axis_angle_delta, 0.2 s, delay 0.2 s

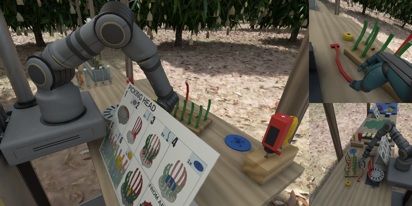R 440 -4 39, -25 36 -90, 82 57 0, 16, tips 13 20 105, 13 60 106, 5 37 62. Base. Camera 86 -601 479, 44 77 -46, 87 -49 0

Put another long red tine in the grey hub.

position: 0.0 0.0 -0.7; rotation: -0.88 -0.31 -0.37 0.1; gripper: 1.6; thumb: 0.0 0.0 0.0; index: 0.1 0.0 0.0; middle: 0.0 0.0 0.0
base: 0.0 0.0 0.0
